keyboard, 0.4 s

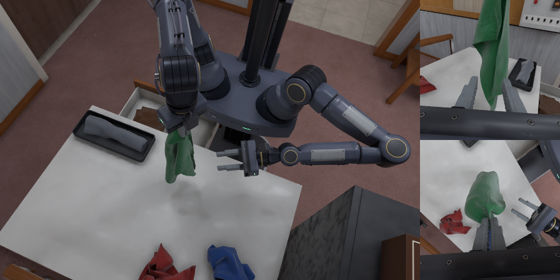R -37 683 389, 0 100 0, 80 0 60, 3. L 77 910 407, -98 19 -5, -5 -1 100, 38. Base. Camera 1940, 4 88 47, 100 -5 0

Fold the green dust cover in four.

R> x3 L> a5 f51 s8 e11 j4 x6
